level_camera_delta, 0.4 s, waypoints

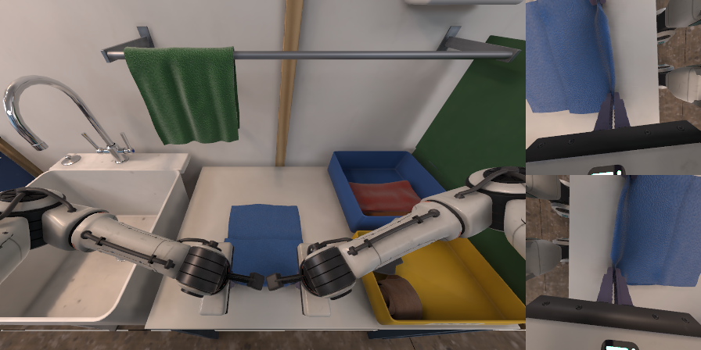R 104 559 135, 0 98 18, 1 -18 98, 5. L -93 558 137, 1 98 17, -1 18 -98, 5. Base. Head 0 45. Camera 1359, 0 71 71, 100 0 0

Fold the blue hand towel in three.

R501501504500500499499 L498502504500500501500 B500500500 E501500
